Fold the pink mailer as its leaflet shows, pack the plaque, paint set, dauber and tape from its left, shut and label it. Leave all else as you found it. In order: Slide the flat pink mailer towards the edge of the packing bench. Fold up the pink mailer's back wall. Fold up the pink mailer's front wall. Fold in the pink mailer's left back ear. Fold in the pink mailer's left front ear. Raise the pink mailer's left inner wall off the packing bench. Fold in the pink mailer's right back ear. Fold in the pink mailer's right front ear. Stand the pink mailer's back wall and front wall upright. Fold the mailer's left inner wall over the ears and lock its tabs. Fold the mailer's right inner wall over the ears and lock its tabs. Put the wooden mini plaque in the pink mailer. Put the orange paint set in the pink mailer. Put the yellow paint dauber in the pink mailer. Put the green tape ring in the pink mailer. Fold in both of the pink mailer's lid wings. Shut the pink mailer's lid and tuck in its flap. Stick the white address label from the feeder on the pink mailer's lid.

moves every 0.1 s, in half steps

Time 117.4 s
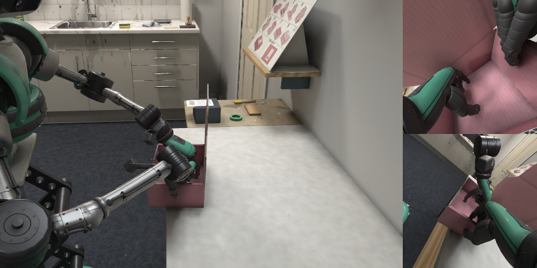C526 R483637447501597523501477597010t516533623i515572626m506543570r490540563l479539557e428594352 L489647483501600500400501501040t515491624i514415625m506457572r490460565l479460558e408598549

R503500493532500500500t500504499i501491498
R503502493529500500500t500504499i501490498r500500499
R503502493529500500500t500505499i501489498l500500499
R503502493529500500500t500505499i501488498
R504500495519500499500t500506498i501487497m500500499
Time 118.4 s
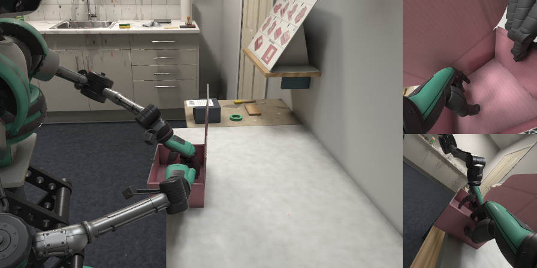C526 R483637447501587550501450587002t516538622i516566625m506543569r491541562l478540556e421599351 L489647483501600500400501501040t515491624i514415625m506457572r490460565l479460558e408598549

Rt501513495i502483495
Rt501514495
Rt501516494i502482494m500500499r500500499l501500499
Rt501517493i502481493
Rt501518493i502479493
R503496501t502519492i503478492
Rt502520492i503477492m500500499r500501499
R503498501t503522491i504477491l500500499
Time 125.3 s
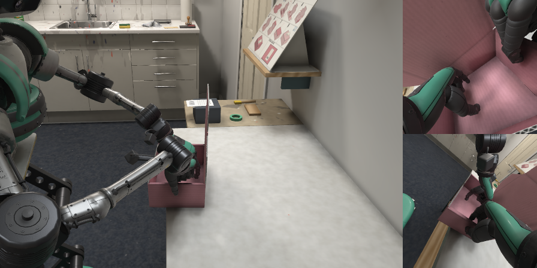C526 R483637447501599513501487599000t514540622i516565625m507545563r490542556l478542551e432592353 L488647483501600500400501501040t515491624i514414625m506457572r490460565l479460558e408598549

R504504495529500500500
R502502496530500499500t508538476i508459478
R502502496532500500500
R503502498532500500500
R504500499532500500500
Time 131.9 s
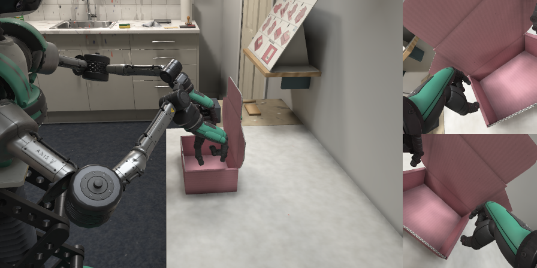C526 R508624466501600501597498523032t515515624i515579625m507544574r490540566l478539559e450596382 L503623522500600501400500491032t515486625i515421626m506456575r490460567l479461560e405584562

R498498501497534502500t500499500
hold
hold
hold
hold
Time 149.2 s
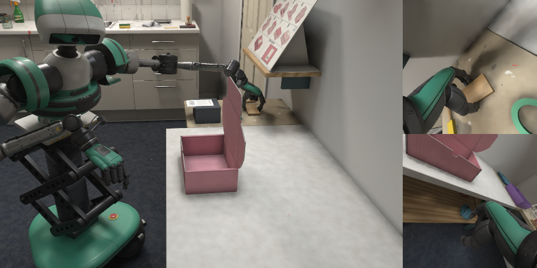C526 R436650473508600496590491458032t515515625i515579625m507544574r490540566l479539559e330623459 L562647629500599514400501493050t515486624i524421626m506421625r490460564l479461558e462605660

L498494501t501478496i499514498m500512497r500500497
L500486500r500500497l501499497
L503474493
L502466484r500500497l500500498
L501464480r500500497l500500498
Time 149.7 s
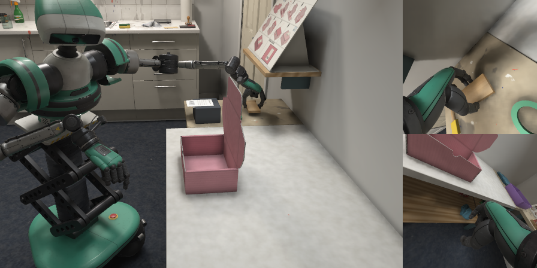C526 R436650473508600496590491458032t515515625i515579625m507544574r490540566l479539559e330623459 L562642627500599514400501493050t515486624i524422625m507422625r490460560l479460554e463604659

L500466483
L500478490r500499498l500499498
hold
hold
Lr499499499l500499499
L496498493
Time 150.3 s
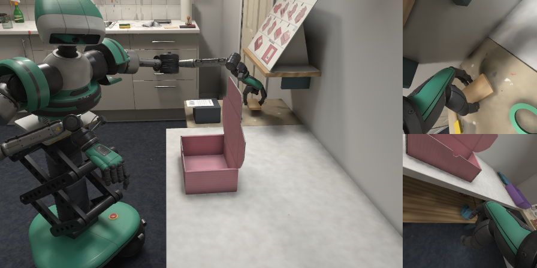C526 R436650473508600496590491458032t515515625i515579625m507544574r490540566l479539559e330623459 L563639625500599514400501493050t515486624i524422625m507422625r490459557l478459552e464604657

L474488465
L448478434500504500500r500499499
L433472415502508499500
L428472411500508500500
L428472411500510500500e503494498
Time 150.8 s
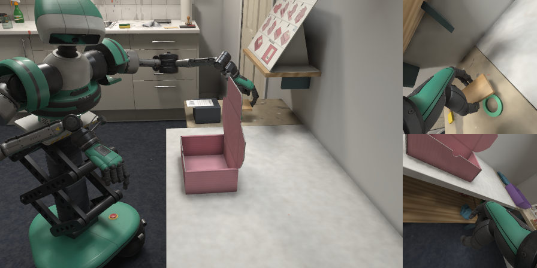C526 R436650473508600496590491458032t515515625i515579625m507544574r490540566l479539559e330623459 L550634609501599514400502497049t515486624i524422625m507422625r490458556l478458551e463604659

L429474413499514503500
L429474413499518503500
L426476412498522501500
L426476412500524500500
L426478412501528502500
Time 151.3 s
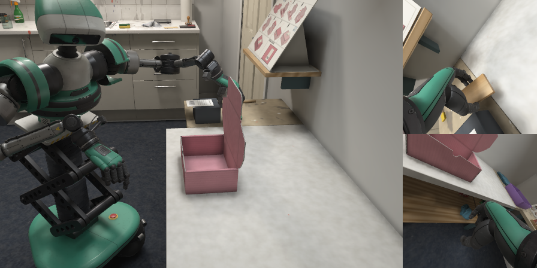C526 R436650473508600496590491458032t515515625i515579625m507544574r490540566l479539559e330623459 L530627585504599514401502515049t515486624i524422625m507422625r490458556l478458551e465604656

L426478412499532503500
L427482414498534501500e514500474
L430484415498536501500t503477496m499511498r500499499e514500471
L434486417498540501500e514502467
L439490421499540503500e514506464
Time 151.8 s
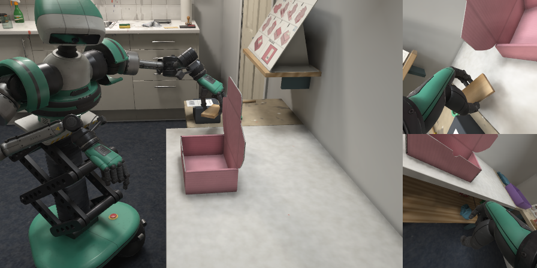C526 R436650473508600496590491458032t515515625i515579625m507544574r490540566l479539559e330623459 L512623563508599512411502546049t516487624i524422625m506422625r490457556l478458551e469605648

L447492425500540500500e513506465
L453496428500540500500e513506462
L459494429498540501500
L463496428498540501500
L468496428498540501500
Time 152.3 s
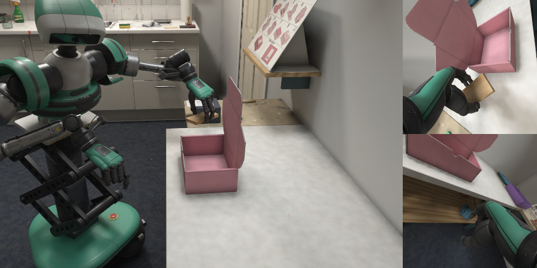C526 R436650473508600496590491458032t515515625i515579625m507544574r490540566l479539559e330623459 L501622544511599509433501574049t516487624i524422625m506422625r490457556l478458551e472607638

L474500426498538501500t500477496i499512498
L480500424498538501500
L486500418500540500500
L489500413499540498500
L497500403497538499500
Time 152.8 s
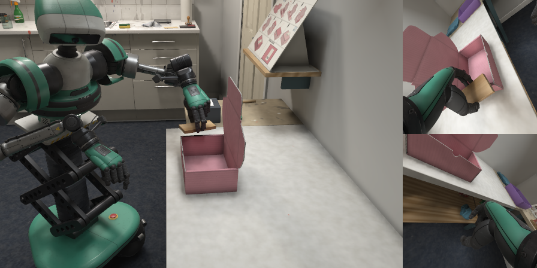C526 R436650473508600496590491458032t515515625i515579625m507544574r490540566l479539559e330623459 L497623526513599506459500591049t515487624i524422625m506422625r490457556l478458551e474608623

L506500395497536499500
L515500391500532500500
L521502389500528500500e489474399
L527504390497522499500
L530510395496514498500
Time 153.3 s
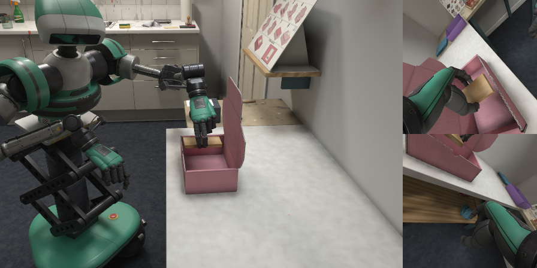C526 R436650473508600496590491458032t515515625i515579625m507544574r490540566l479539559e330623459 L502623495513599502486500599049t515487624i524422625m506422625r490457556l478458551e472603597

L528534413499508498500
L522562437499504498500
L514590467
L506602491
L502582503
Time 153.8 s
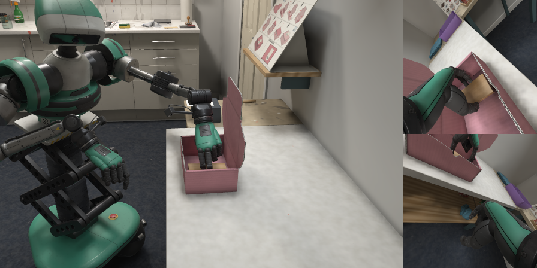C526 R436650473508600496590491458032t515515625i515579625m507544574r490540566l479539559e330623459 L506642484513599501489500599049t515487624i524422625m506422625r490457556l478458551e465606583

L502548503t501483498i499509499m500508498
L500518500t500494500i500503500m500503500
Lt500501500i500499500m500499500
Lt500501500i500499500
Lt500501500i500498500m500498500
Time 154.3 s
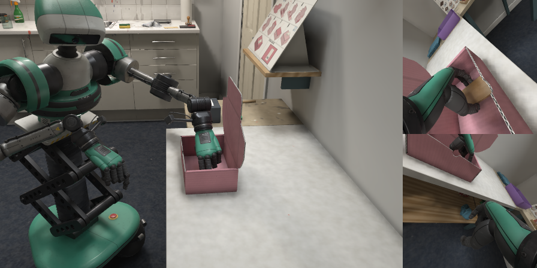C526 R436650473508600496590491458032t515515625i515579625m507544574r490540566l479539559e330623459 L506646484514599501489501599053t515489625i524421626m506421626r490457556l478458551e465609583

Lt500502500i500498500m500498500
Lt500504500i500496500m500496500
hold
Lt500501500i500497500m500497500r500501502l500501503
Lr500502506
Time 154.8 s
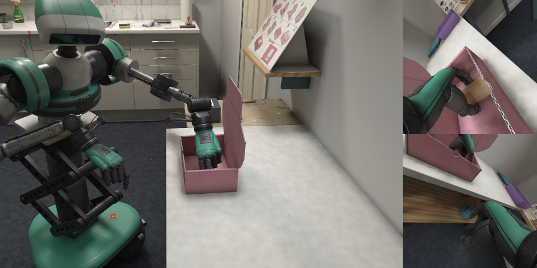C526 R436650473508600496590491458032t515515625i515579625m507544574r490540566l479539559e330623459 L506646484514599501489501599061t515492625i524416626m506416626r490458557l478459553e465609584

L501498502r500501505l501503504
L501488502t500499500r500501503l501501505
L500472500r500502503
L500444500r500502503
L499422498r500501503l500500502
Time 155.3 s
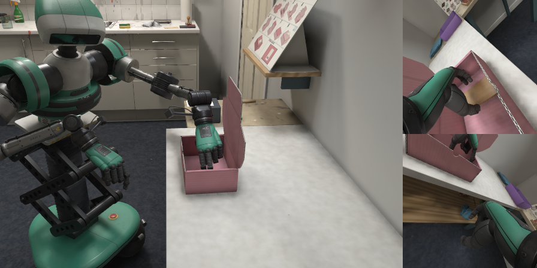C526 R436650473508600496590491458032t515515625i515579625m507544574r490540566l479539559e330623459 L506639484514599500489501599060t515491625i524416626m506416626r490461563l479460558e465607583

L500408500r500500502e506450494
L500414500
L501444502r500499501
L497478499r500499501
L500498500
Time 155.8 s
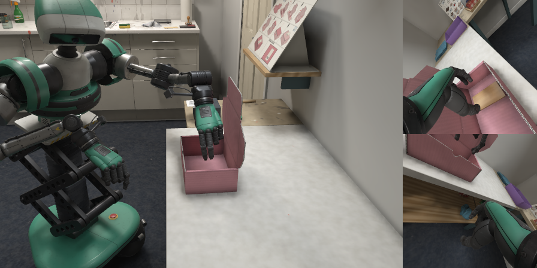C526 R436650473508600496590491458032t515515625i515579625m507544574r490540566l479539559e330623459 L506625484514599500489501599060t515491625i524416626m506416626r490460565l479461559e466598582

hold
hold
hold
L495498542m500501500
L489496587t500494500i500503500m500503500r500500499l500500499
L489496616t500499500i500502500r500500501l500501500
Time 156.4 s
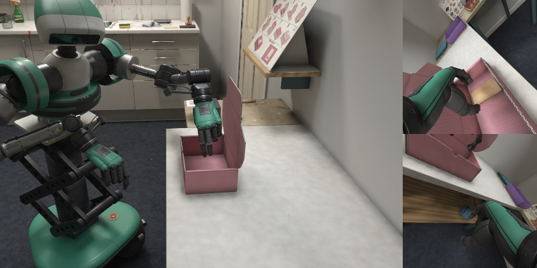C526 R436650473508600497590491458032t515515625i515579625m507544574r490540566l479539559e330623459 L505624492514599500489501599059t515490625i524416626m506417626r490460565l479461559e470602591

L488496617498502501500t500497500
L488496614t501489499i499506500m500506499r500500499l501500499e519524613
L487498613t500497500i500502500m500502500r499500500l501500500e510516611
L488498614501502502500t500501500i500500499m500499500
L491498615499504503500i500498500r500500501l500500501
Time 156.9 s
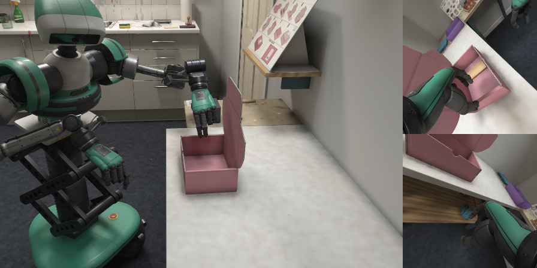C526 R436650473508600496590491458032t515515625i515579625m507544574r490540566l479539559e330623459 L502624520515599499490503599048t515484625i524420625m506421625r490460566l479461559e474608620

L494498615499504503500
L495498614499504503500
L495498614
L497498613499504503500
L498498615498506501500
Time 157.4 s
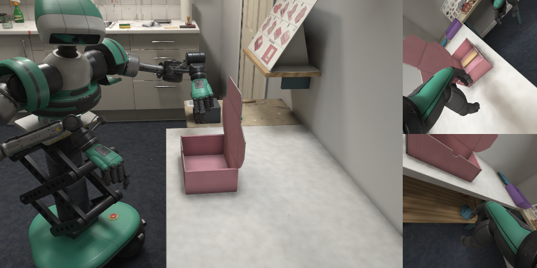C526 R436650473508600496590491458032t515515625i515579625m507544574r490540566l479539559e330623459 L501624549514599497493504600053t515487625i523419626m506419625r490460566l479461560e468609647

L501498615e448468605
L502500617498504501500
L504498616498506501500
L505500615498506501500
L507498614498506501500
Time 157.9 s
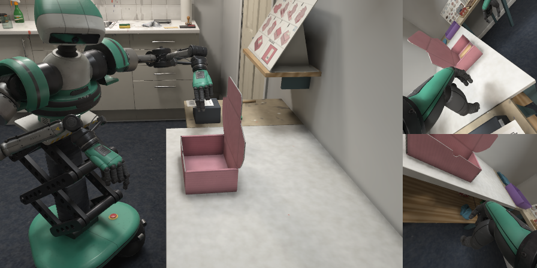C526 R436650473508600496590491458032t515515625i515579625m507544574r490540566l479539559e330623459 L502623578514599494498506600053t515487625i523419626m506419625r490460566l479461560e453598672

L507500614498506501500
L510498614497506502500
L510500614497506502500e435430532
L512500615497506502500e444452524
L513504612497506499500
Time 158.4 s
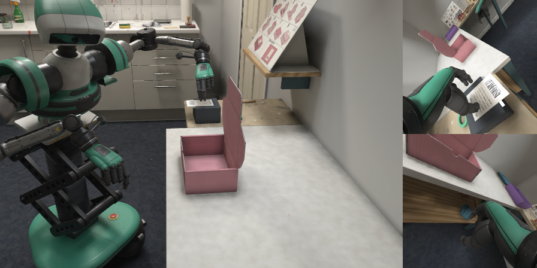C526 R436650473508600496590491458032t515515625i515579625m507544574r490540566l479539559e330623459 L504624607513599491503509600053t515487625i523419626m506419625r490460566l479461560e435579684

L513506612497508499500
L511514613497508502500
L512520608497508502500
L514546582498508501500
L515566550498508501500
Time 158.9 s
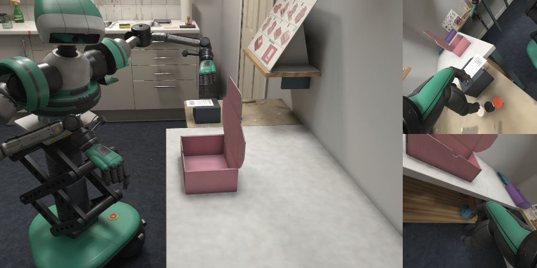C526 R436650473508600496590491458032t515515625i515579625m507544574r490540566l479539559e330623459 L508628633513598486510513599053t515487625i523419626m506419625r490460566l479461560e429576686

L510554522
L504522507500502500500
hold
hold
hold
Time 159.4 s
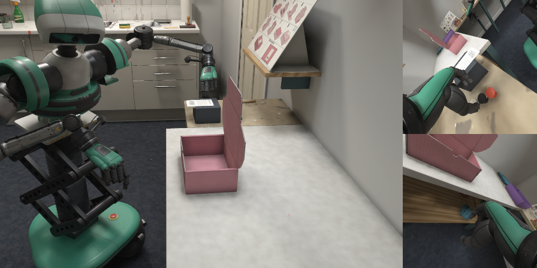C526 R436650473508600496590491458032t515515625i515579625m507544574r490540566l479539559e330623459 L509635636512598485512514598053t515487625i523419626m506419625r490460566l479461560e431578686

hold
L500510510500498500500
L500522517
L498532516500498500500
L499538506
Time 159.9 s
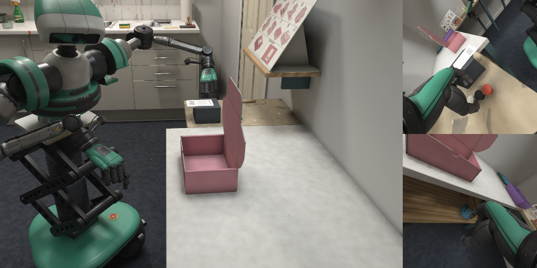C526 R436650473508600496590491458032t515515625i515579625m507544574r490540566l479539559e330623459 L509639638512598485511514598053t515487625i523419626m506419625r490460566l479461560e431579686

L500540500
L500538500
L500524500
hold
hold
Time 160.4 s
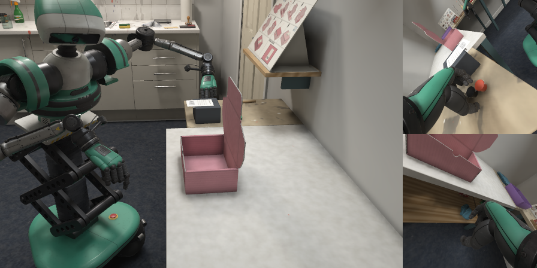C526 R436650473508600496590491458032t515515625i515579625m507544574r490540566l479539559e330623459 L509647638512598485511514599053t515487625i523419626m506419625r490460566l479461560e432580685

hold
Lt500496500i500503500m500503500
Lt500494500i500505500m500505500
Lm500505500
Lt500495500i500505500m500505500
Lt500496500i500506500m500505500
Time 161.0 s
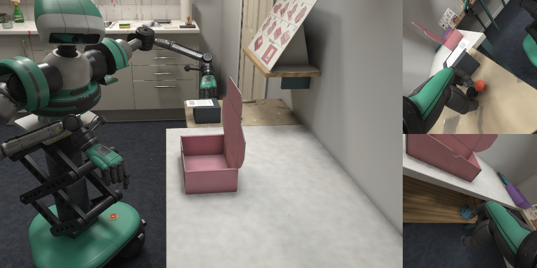C526 R436650473508600496590491458032t515515625i515579625m507544574r490540566l479539559e330623459 L509647638512598485511513599041t515481625i523425626m506425625r490460566l479461560e432580685

Lt500496500m500505500
Lt500496500i500506500m500505500
Lt500495500i500506500m500505500
Lt500495500i500506500m500505500
Lt500495500i500506500m500505500
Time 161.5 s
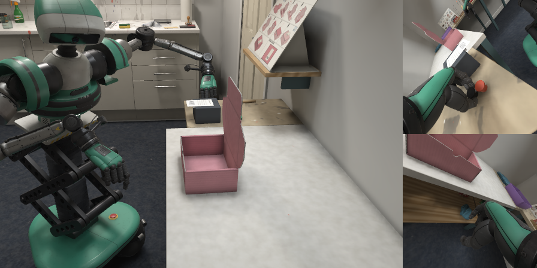C526 R436650473508600496590491458032t515515625i515579625m507544574r490540566l479539559e330623459 L509646638512598485511513599028t515475625i523434626m506432625r490460566l479461560e432580685

Lt500495500i500506500m500505500
Lt500499500i500506500m500501500
Lt500492498i500504499m500503499r500500499l500500499
Lt501483495i499506497m500507497r500500497l500500498
Lt502476492i498509496m500510496l501500497
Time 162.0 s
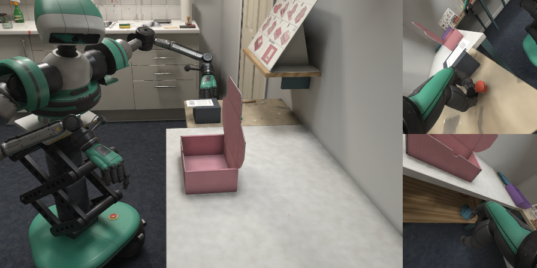C526 R436650473508600496590491458032t515515625i515579625m507544574r490540566l479539559e330623459 L509647638512598485511513599021t515472624i524438625m506435625r490460564l479461558e432580685

L500492500r500500497
L500482500i498511496m499512495r500500497l501499497
L500468500i499511497r500500497
L500460500r500500497l500500498
L500454500r500500497l500500498
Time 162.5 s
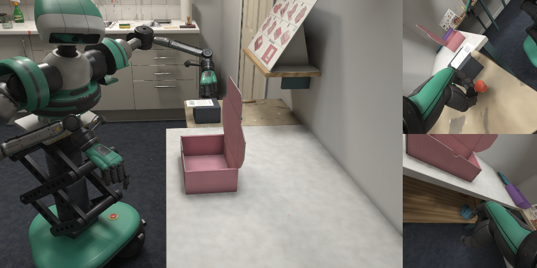C526 R436650473508600496590491458032t515515625i515579625m507544574r490540566l479539559e330623459 L509640638512598485511513599020t515471624i524438625m506435625r490460560l479460554e431579686

L500456500
L500472500r500499497l500499498
hold
hold
Lr499499499l500499499
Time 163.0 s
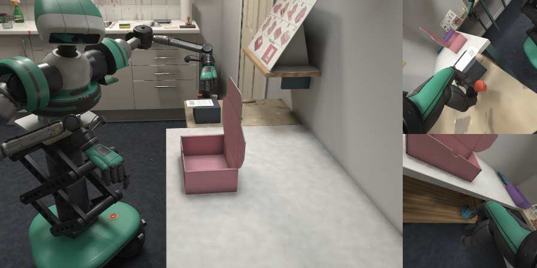C526 R436650473508600496590491458032t515515625i515579625m507544574r490540566l479539559e330623459 L509635638512598485511513599019t515471624i524439625m506435625r490459557l479460552e430578686

L499492496
L497464471500498500500
L495434443r500499499l500499499
L492430416500496500500
L489446401500494500500
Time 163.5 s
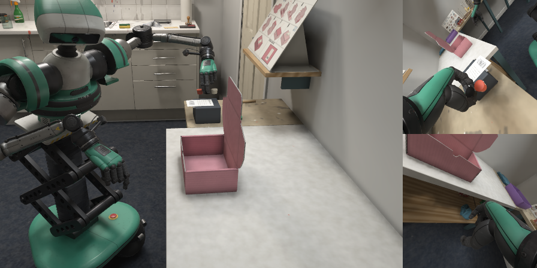C526 R436650473508600496590491458032t515515625i515579625m507544574r490540566l479539559e330623459 L508624626512598486508513599018t515470624i524439625m506435625r490458556l478458551e430577686

L486468391500492500500
L487480388500492500500
L486490386499492498500
L486494386499492498500
L486498386497492499500
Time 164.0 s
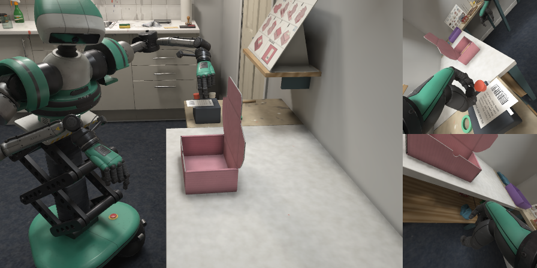C526 R436650473508600496590491458032t515515625i515579625m507544574r490540566l479539559e330623459 L504620597514598487501513599018t515470624i524439625m506435625r490458556l478458551e438583683

L486500386497494499500
L485502385500494500500
L486502384500494500500
L489502384499494498500t503481494i497511496r500499500
L489502384499494498500
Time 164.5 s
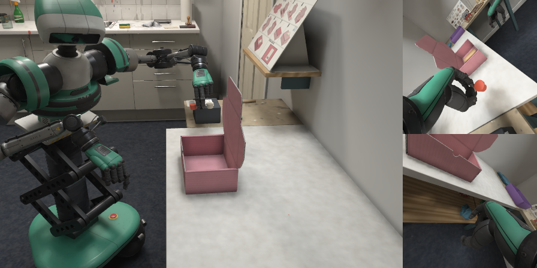C526 R436650473508600496590491458032t515515625i515579625m507544574r490540566l479539559e330623459 L501621568514598488496513599018t515470624i524439625m505435625r490457556l478458551e455601669

L489502387499494498500
L490502386499494498500
L495502385
L496502384500496500500
L500502386500496500500
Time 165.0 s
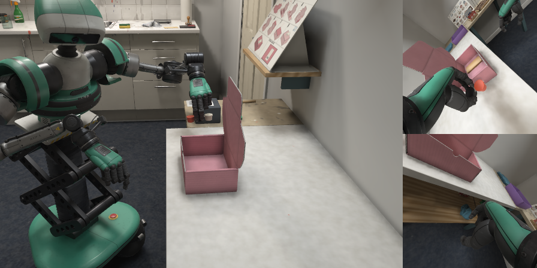C526 R436650473508600496590491458032t515515625i515579625m507544574r490540566l479539559e330623459 L500621538514598488492513599018t516470624i523439625m505436625r490457556l478458551e469610644

L503502387
L508502386499498498500
L513504387
L520508390501498497500e508484398
L523516395e502482402
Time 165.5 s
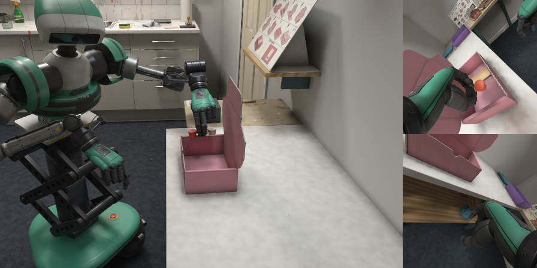C526 R436650473508600496590491458032t515515625i515579625m507544574r490540566l479539559e330623459 L503622510515598489490513599018t516470624i523439625m505436625r490457556l478458551e473610616

L524540414499498498500
L519568439
L511596471t501480494m501510496
L504604492
L501584504
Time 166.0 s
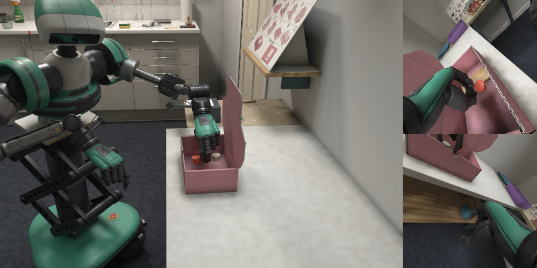C526 R436650473508600496590491458032t515515625i515579625m507544574r490540566l479539559e330623459 L506641498515598488489513599019t515471624i523439625m506436625r490457556l478458551e471615604

L501550504t501485495i499508497m500508497
L499522503t501495499i500503499m500503499
Lt501500500i500499500m499500500
Lt500501500i499498500m500499500
Lt500501500i499498500m500498500
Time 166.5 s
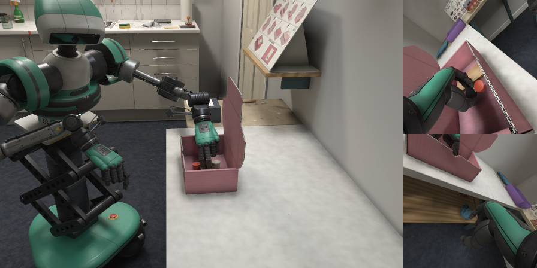C526 R436650473508600496590491458032t515515625i515579625m507544574r490540566l479539559e330623459 L506646499515598488489514599023t515473624i524437625m506434625r490457556l478458551e470618606

Lt500502500i500497500m500498500
Lt500505500i500492500m500494500r500501501l500501501
Lt500508500i500490500m500492500r500501502
Lt500506500r500502506l501502505
Lm500497500r500501504l501501503
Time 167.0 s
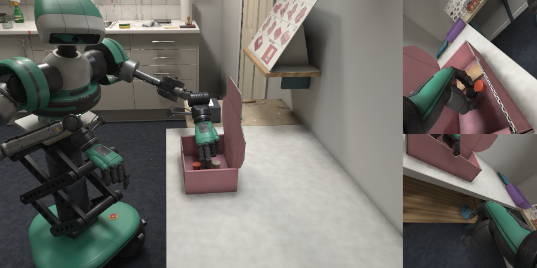C526 R436650473508600496590491458032t515515625i515579625m507544574r490540566l479539559e330623459 L506646499515598488489514599039t515480624i523427625m506426625r490459560l478460554e470618606

Lr500502504l501502506
Lr500502503
L500498500r500501503l500501504
L500488500
L500472500r500500502
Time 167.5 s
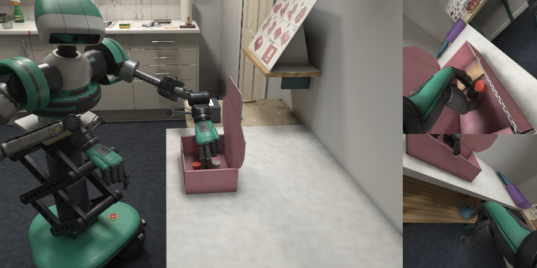C526 R436650473508600496590491458032t515515625i515579625m507544574r490540566l479539559e330623459 L506644499515598488489513599040t515481624i523426625m506426625r490460564l478461559e470617606

L500442500r500500502
L500418500
L499402498r500499501e514452488
L502408499
L500440500
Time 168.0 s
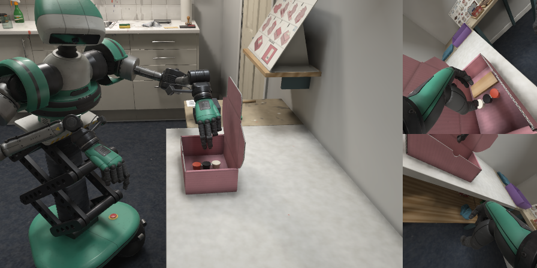C526 R436650473508600496590491458032t515515625i515579625m507544574r490540566l479539559e330623459 L506626498515598488489514598040t515481624i523426625m506426625r490460566l478461559e472609603

hold
L500498500
hold
Li500499500
Lt500503501i500495502m500504498
Lt500513502i498485502m499517487
